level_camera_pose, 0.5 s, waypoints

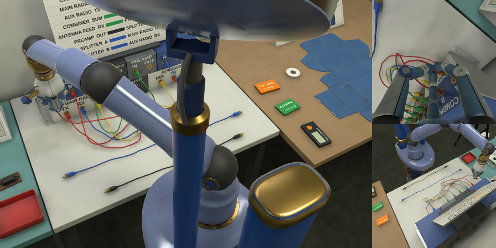R -413 889 899, -2 100 8, -47 -8 88, 4, tips 0 -9 144, 10 3 145, -11 3 145. Base. Camera 1024, 1 73 68, 100 -2 0
R397722475498600508453492588004t500500500i500500500m500500500 B500500500

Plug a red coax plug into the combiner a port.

R394724477497600508451492587000t500506497i486495492m514495492
